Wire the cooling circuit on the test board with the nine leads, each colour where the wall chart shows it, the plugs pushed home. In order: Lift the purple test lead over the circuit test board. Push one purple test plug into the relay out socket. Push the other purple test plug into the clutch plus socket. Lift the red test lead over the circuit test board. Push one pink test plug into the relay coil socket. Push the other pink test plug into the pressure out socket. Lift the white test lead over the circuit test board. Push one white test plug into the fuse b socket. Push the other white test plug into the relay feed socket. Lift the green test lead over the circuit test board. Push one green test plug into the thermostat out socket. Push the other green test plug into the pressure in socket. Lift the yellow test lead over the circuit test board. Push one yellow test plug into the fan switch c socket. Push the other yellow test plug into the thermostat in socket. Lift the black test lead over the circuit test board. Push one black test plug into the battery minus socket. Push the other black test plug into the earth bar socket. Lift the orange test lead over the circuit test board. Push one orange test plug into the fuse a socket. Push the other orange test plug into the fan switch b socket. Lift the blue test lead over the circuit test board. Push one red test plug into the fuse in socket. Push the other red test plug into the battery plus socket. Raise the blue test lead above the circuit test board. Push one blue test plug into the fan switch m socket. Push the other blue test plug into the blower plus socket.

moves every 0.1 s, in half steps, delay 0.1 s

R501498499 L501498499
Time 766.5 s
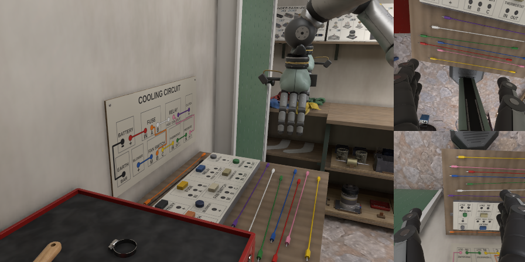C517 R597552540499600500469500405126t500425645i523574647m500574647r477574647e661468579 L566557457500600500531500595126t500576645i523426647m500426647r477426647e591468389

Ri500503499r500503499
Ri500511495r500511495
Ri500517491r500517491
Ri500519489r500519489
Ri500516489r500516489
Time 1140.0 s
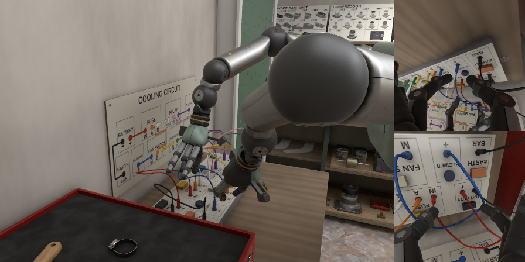C517 R495600471480596482463476410071t500455645i523600632m500544647r477603629e567505526 L525602437481585550412508454023t500521645i523402633m500481647r477403634e534511333

R500486503i500504496 L522524579503486500500e456504605
R501480501503500500500 L519524570503488500500i500498498r500497497
R504476501501500501500 L517516555501490501500
R504470498502500504500 L517512541501492501500
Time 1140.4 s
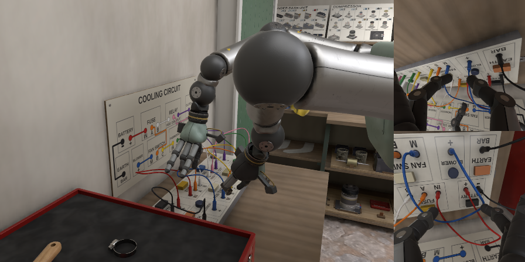C517 R495597472482598490462484409071t500455645i523600632m500544647r477603629e565502521 L529606452476584549417509445023t500522645i523398630m500481647r477401632e526511353

R504464498502498504500 L511504521
R504460498502498504500 Lr500496496
R501454499503500506500 L500498500
R501452499503500506500
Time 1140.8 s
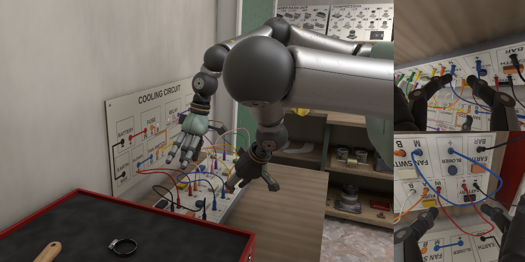C517 R495590472480597491463484408071t500455645i523600632m500544647r477603629e567498522 L531607457474583548419509442023t500522645i523397629m500481647r477400631e524512361

R503454500502498504500
R503460503502498504500e508476494
R503476503
hold
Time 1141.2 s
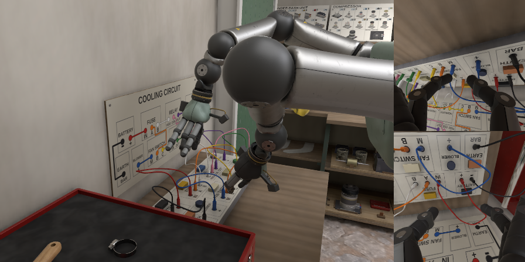C517 R495580472476597492464484408071t500455645i523600632m500544647r477603629e570492522 L531607457474583549419509442023t500522645i523397629m500481647r477400631e524513361

hold
hold
hold
hold
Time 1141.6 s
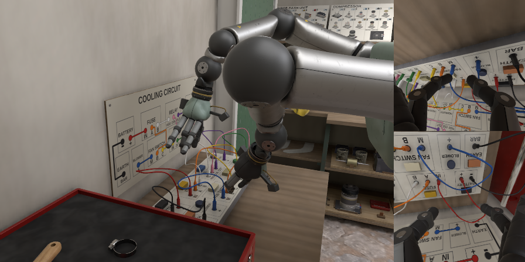C517 R495579472476597492465484408071t500455645i523600632m500544647r477603629e570491522 L531607457474583549419509442023t500522645i523397629m500481647r477400631e524513361

R504498501 L504498501
hold
hold
hold
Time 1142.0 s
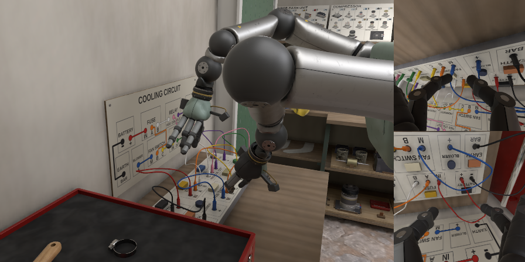C517 R495579472476597492465484408071t500455645i523600632m500544647r477603629e570491522 L531607457474583549419509442023t500522645i523397629m500481647r477400631e524513361

R527502518501498499500
R553506537501494499500
R572508552501490499500
R585510561501490499500
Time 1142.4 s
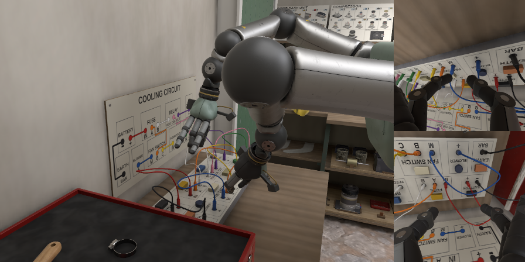C517 R502580477477597493467485407071t500455645i523600632m500544647r477603629e573491527 L531607457474583549419509442023t500522645i523397629m500481647r477400631e524513361

R591514564501490496500e556498575
R588514561501488496500e557500568
R590512560501488496500e563504567 L501500499
R588514561501488496500e567506563
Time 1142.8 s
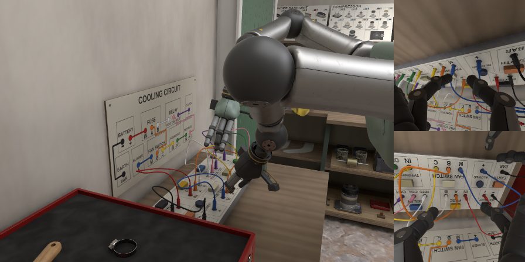C517 R521584490479597492475487404071t500455645i523600632m500544647r477603629e586490544 L531607457474583549419509442023t500522645i523397629m500481647r477400631e524513361

R590514562501488496500
R590514560501490496500
R587520560503490497500
R585530558503490497500
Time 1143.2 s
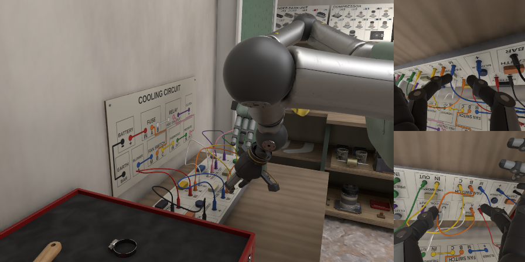C517 R541587504482598491483488402071t500455645i523600632m500544647r477603629e602493558 L531607457474583549419509442023t500522645i523397629m500481647r477400631e524513361

R574546550501490496500
R559562539501492496500
R535570522e515554522
R511568505
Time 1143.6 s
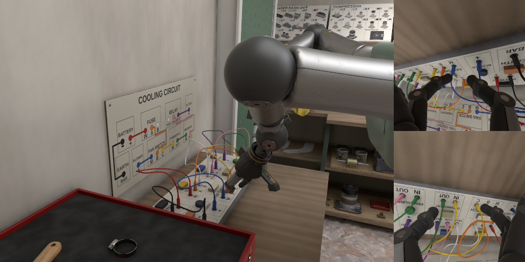C517 R555599514485598491489489401071t500455645i523600632m500544647r477603629e617502568 L531607458474583548419508442023t500522645i523397629m500481647r477400631e524513361

R504560498
R503542497
R503522497e494522503
Re499510501
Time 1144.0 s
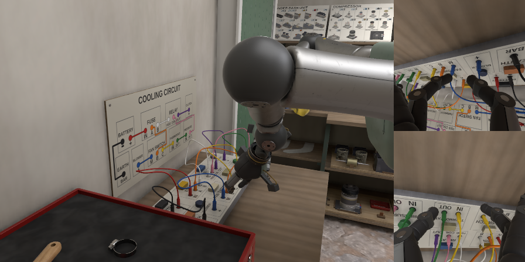C517 R556611515485599491489489401071t500455645i523600632m500544647r477603629e615510569 L531607457474584548419509442023t500522645i523397629m500481647r477400631e524513361

hold
R501498499
hold
hold
R500498497
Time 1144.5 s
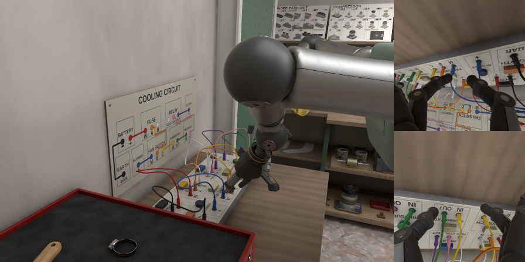C517 R556611515485598491489489401071t500455645i523600632m500544647r477603629e615511569 L531607458474583548419508442023t500522645i523397629m500481647r477400631e524513361

R500498494
hold
L500500497
hold
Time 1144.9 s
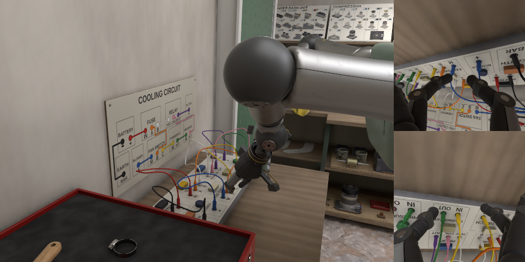C517 R556611514485598491489489401071t500455645i523600632m500544647r477603629e614511569 L531607458474583548419508442023t500522645i523397629m500481647r477400631e524513361

hold
hold
hold
hold
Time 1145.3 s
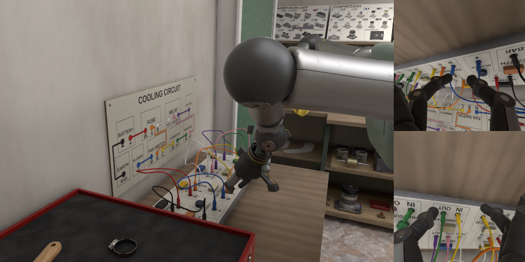C517 R556611514485598491489489401071t500455645i523600632m500544647r477603629e614511569 L531608457474583548419508442023t500522645i523397629m500481647r477400631e524513361

hold
hold
hold
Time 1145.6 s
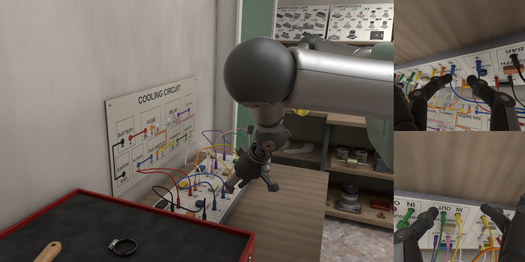C517 R556611514485598491489489401071t500455645i523600632m500544647r477603629e614511569 L531608457474583548419508442023t500522645i523397629m500481647r477400631e524513361

hold
hold
hold
hold
hold
hold
hold
L503498497
hold
L501498499
done
